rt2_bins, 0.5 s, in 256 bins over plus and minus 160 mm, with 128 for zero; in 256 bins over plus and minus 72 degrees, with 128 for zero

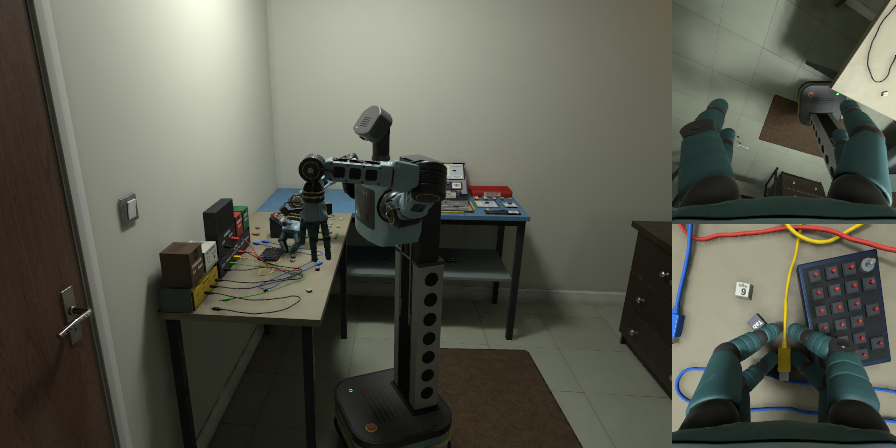R 323 -421 824, 25 32 -91, 78 -62 0, 7, tips 19 -12 131, 19 12 131, -19 14 132, -19 -14 132. L 411 365 1133, 0 0 -100, -1 -100 0, 112, tips 19 66 131, 19 -66 131, -19 -66 131, -19 66 131. Base. Camera 720 1537 1600, -29 -91 -31, -95 31 -1

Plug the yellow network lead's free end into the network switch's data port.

0 128 128 128 128 128 128 252 128 128 128 128 128 128 128 127 128 128 129 128 128 128 128 128 128 128 0 128 128 128 128 128 128 128 128 128 128 128 128 128 128 128
